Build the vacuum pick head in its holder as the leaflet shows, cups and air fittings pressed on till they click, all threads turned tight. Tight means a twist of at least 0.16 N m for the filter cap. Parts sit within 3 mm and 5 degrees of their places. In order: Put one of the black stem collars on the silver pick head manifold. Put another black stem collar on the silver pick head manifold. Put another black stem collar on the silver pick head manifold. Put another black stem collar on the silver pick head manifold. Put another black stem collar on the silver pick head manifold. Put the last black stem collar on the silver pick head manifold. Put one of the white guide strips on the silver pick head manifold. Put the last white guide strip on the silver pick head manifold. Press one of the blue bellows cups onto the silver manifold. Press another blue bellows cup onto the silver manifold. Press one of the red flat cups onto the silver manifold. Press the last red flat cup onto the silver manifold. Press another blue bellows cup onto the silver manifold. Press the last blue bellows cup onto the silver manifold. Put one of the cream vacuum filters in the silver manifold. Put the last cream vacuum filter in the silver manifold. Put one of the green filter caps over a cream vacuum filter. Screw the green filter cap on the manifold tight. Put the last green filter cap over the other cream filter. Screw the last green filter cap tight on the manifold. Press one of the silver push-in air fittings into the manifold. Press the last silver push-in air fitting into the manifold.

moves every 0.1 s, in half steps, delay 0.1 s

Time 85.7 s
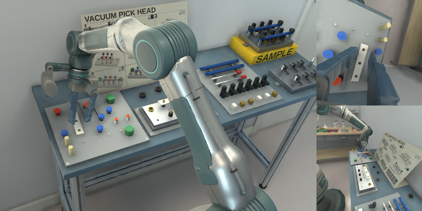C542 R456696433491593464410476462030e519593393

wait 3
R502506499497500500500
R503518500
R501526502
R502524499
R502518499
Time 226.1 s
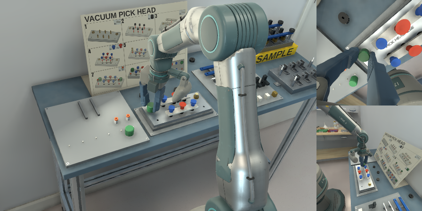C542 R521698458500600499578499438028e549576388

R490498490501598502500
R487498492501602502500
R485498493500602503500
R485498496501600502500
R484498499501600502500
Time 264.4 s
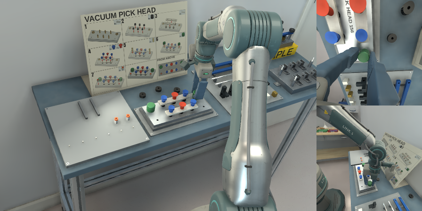C542 R561699486501600499489501599028e564586405

R495498503502500499506
hold
hold
hold
R500490497501494502500
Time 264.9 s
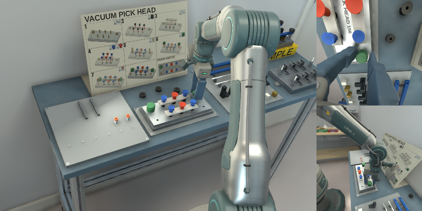C542 R560699487502600500489501599034e564586405

R498488501500486500500
R496486501500466500500
R490484497500442500500
R485482493500416500500
R485486489500396500500
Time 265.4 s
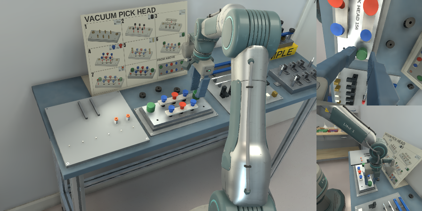C542 R559696488501600500456501590034e564585404

R487492485500388500500
R489496481500386500500
R492496479500386500500
R498496480500386500500
R502498479500386500500
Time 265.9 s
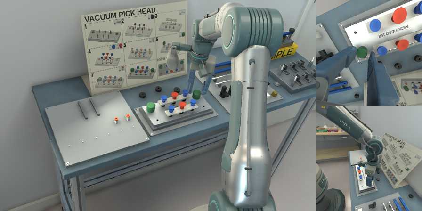C542 R556695483501600502400501504034e563582400

R505498479500388500500
R509496481498388501500
R513498484497386500500
R515498487500386500500
R516496488500386500500
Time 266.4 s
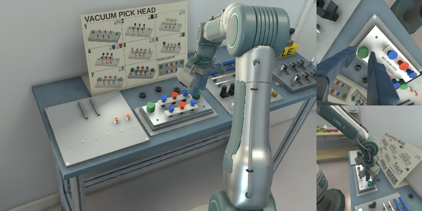C542 R559695479499600501449500414034e564580398

R518496495500386500500
R519498499500388500500
R516504501502400499500
R511508505502414499500
R506510505500432500500
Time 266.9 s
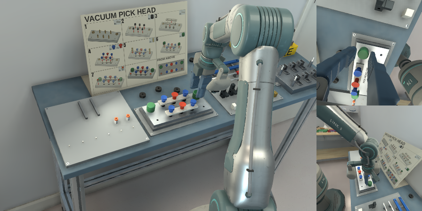C542 R563696479498600500547501412034e566580398

R505510504500452500500
R501508502502472499500
R498504501502486499500
R497502500500494500500
R497502500500498500500
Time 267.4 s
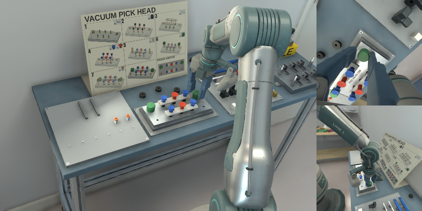C542 R564699480498600499574500432034e567582401

hold
hold
R497498500500502500484
hold
hold
hold
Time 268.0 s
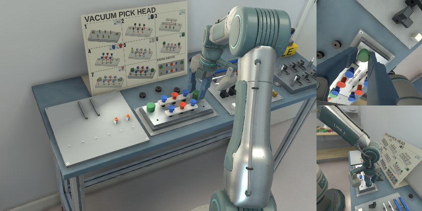C542 R564699480499600498574500432029e567583401

R497498500503504500500
R495498496503526500500
R491498494501554502500
R488498494501582502500
R484498494503600500500
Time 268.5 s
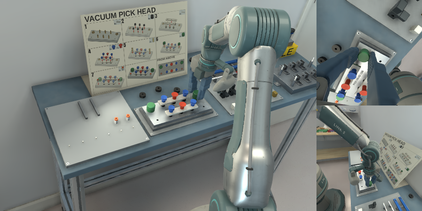C542 R564699480499600499559500419028e566582400

R482498495503606500500
R482498498501608502500
R481498501501608502500
R482498505503608500500
R483498507503608500500
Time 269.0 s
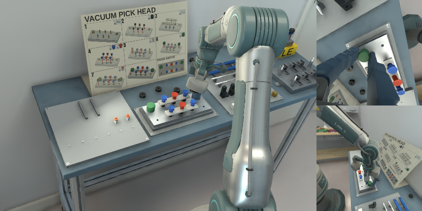C542 R560699480500600500456500410028e564582400

R484498509503608500500
R486498512503608500500
R489498512503608500500
R493498515504608499500
R494498516504608499500
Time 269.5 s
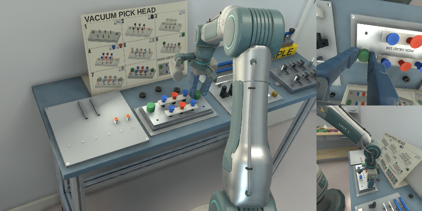C542 R558699482500600500402500480028e564583402

R498498514502608499500
R500498514502606499500
R501498512502596499500
R501498509502580499500
R499498506502560499500
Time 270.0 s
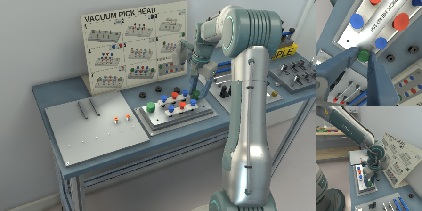C542 R559699486501600499433501574029e564586404

R497498502502542499500
R494498502502524499500
R492500503503512500500
R491500501
hold
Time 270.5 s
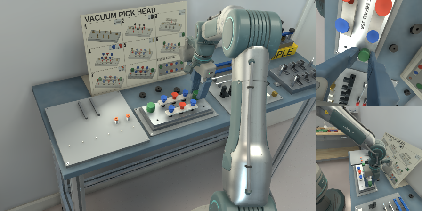C542 R560699486502600499452501588028e564586405

R491500501503506500510
R491500501503506500506
hold
hold
R502494496
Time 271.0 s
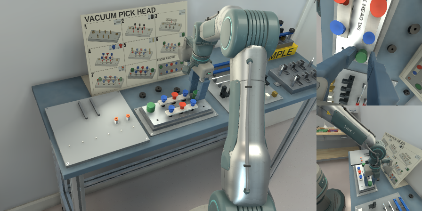C542 R559699487502600500454501589034e563586405

R500490497
R497488500500500500500
R497480500
R498470497500498500500
R489454491501490502500
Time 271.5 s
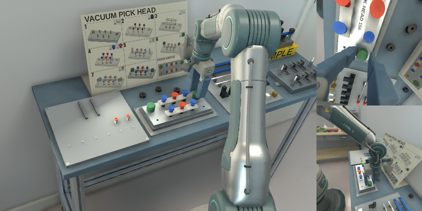C542 R559695487502600500454500589034e564585403

R474448484504480502500
R449454470505468504500
R426468454505460504500
R414480448506458505500
R412488445505458507500
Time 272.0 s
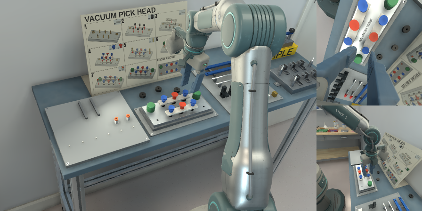C542 R544686478498600505429495570034e559576392

R412496445503456508500
R410500446503456508500
R411504447503456508500
R412508445501458509500
R413512446501458509500
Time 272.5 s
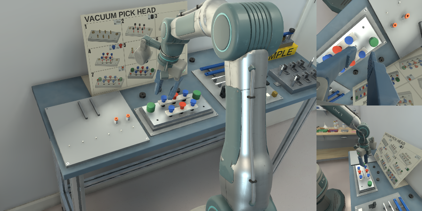C542 R520687464489599506407488536034e553573383

R414514448500456510500
R422518452500456510500
R433522457500458510500
R450522467499466508500
R466520480499474506500
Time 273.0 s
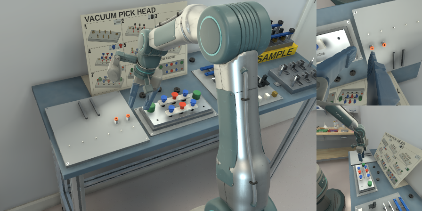C542 R500692452481598500402481498034e546573382

R480516489498486504500
R491514494500496503500
R498510497
R500504497
hold
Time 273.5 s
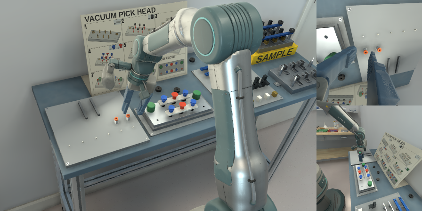C542 R497696451479598499403479492034e545575384

hold
hold
hold
R502498499
hold
R502498499
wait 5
R502506496500500500488
R501514494
R499520496
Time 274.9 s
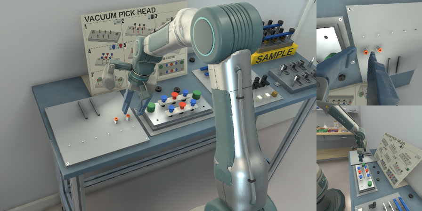C542 R498697451479598499402479492026e544575385

R498524497
R499520498
R499514498
R502508499500500500500
R502506499
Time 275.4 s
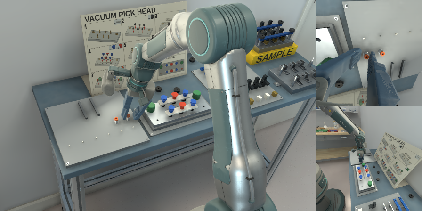C542 R497703450479598498402479492022e543577387

hold
hold
hold
R502498499500500500488
hold
hold
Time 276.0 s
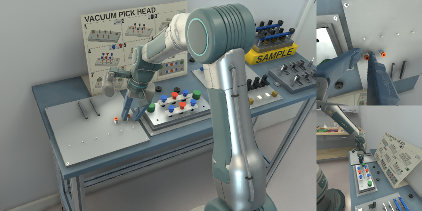C542 R497704450479598498402479492022e543577388

hold
R500490497
R500478497
R508464497500506500500
R522450499500520500500
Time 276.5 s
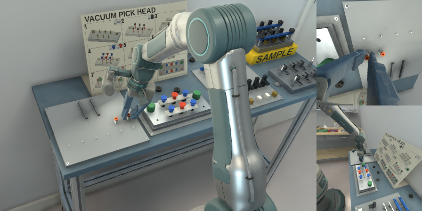C542 R497702450479598498402479492012e543577387

R543448499499534498500
R567456497500546497500
R580472495500552497500
R581486497500554497500
R569500498498550497500
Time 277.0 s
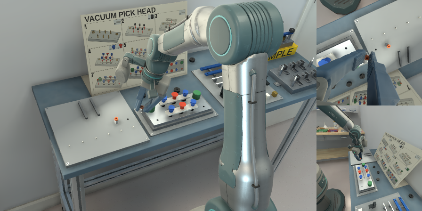C542 R513690450481598506407480530012e554569375

R550512499498540497500
R530518498499526496500
R515516497
R506512498
R502506499
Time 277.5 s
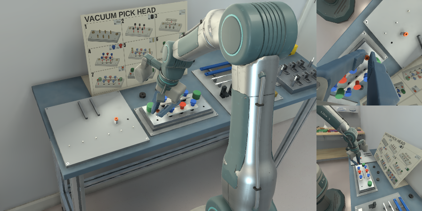C542 R523694450485599509417483553012e555568375

R499502498
hold
hold
hold
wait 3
R502500496502502503500
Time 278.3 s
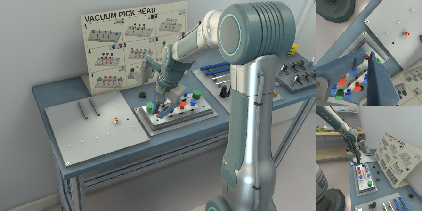C542 R523695450486599509417483553012e555569376

R505502494506502505500
R505502494
R499500496501500502500
hold
hold
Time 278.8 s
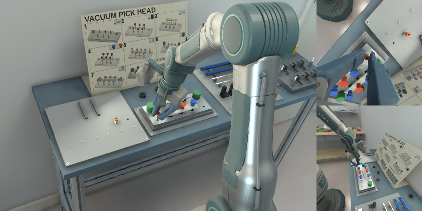C542 R523696449483598512418479554012e556568375

R502498499
hold
hold
R500502497
R500506497
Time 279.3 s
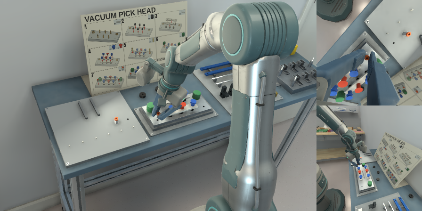C542 R523696449483598512418479553012e556568375

R499508498
R499508498
R500504497
R500500497
hold
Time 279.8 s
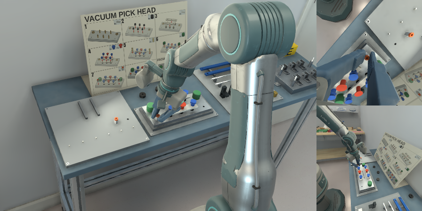C542 R523698449483598512418480553012e555569376

hold
R502498499500500500494
R502500499
R499506498
R499512498
R500516497
R500522497
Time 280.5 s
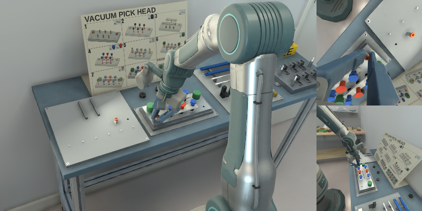C542 R523699449483598512418479553011e555569377

R500522497
hold
hold
R500512497
R500504497
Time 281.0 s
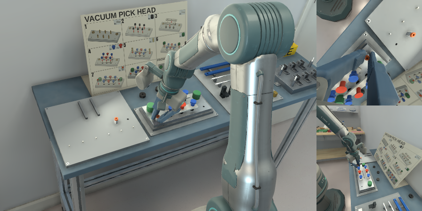C542 R523700449483598512418479553011e555570378

R500500497
R500496497
R500494497
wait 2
R500494497500500500511
hold
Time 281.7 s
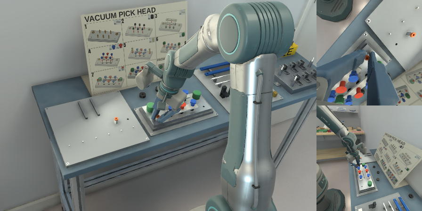C542 R523700449483598512418480553011e555569377

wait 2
R500498497
hold
R499496498
R499494498
R499486498
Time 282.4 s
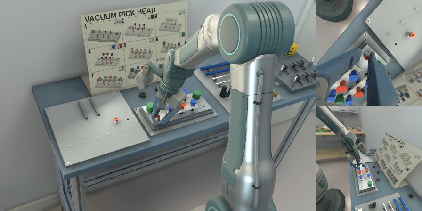C542 R523699449483598512418480554022e555569377

R500476497
R491466494500490500500
R470460492500476500500
R447464491500460500500
R431474490500444500500
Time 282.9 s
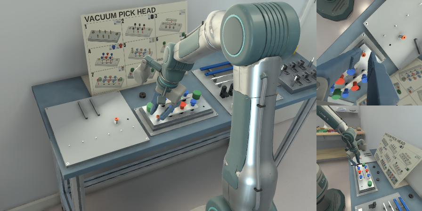C542 R520692449482598510414480546022e555568373

R423486488500436500500
R420494488498434501500
R421502489498434501500
R424510490500434503500
R436516489500440503500
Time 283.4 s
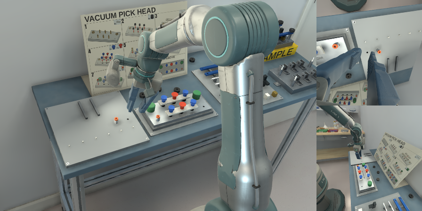C542 R499689446481598498402480491022e547571378

R455520492498452501500
R474520494498470501500
R488516496500488503500
R498510497501498502500
R502506499
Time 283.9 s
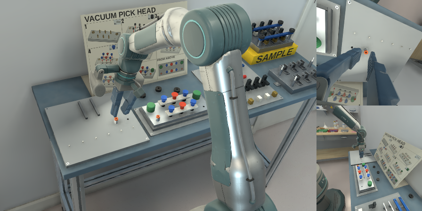C542 R488695445482598490413479455022e540576384

hold
hold
R500498497
hold
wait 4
R502506499
